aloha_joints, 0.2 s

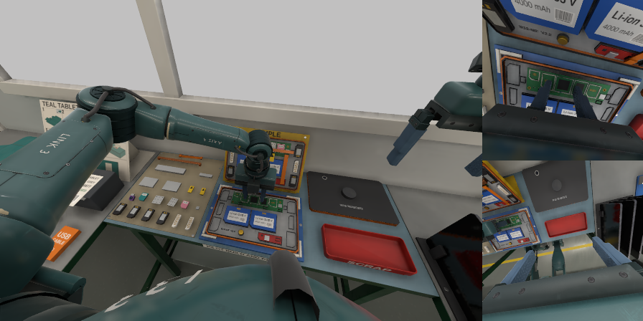R joints 119 59 -95 112 -68 103 -125, 387 -255 1058, 0 0 -100, 0 -100 0, 110. L joints 90 19 -110 93 -92 70 -105, 447 47 789, 1 0 -100, 0 -100 0, 43. Torso joints 332. Base. Head 12 43. Camera 110 17 1264, 71 15 -69, 21 -98 0
[1.571, 0.333, -1.919, 1.629, -1.606, 1.223, -1.837, 0.39, 2.084, 1.027, -1.656, 1.960, -1.187, 1.794, -2.176, 1.00, 0.332, 0.000, 0.000, 0.000, 0.209, 0.758]

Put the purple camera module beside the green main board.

[1.612, 0.431, -1.924, 1.739, -1.631, 1.223, -1.823, 0.21, 2.084, 1.026, -1.656, 1.960, -1.187, 1.794, -2.175, 1.00, 0.332, 0.000, 0.000, 0.000, 0.209, 0.758]
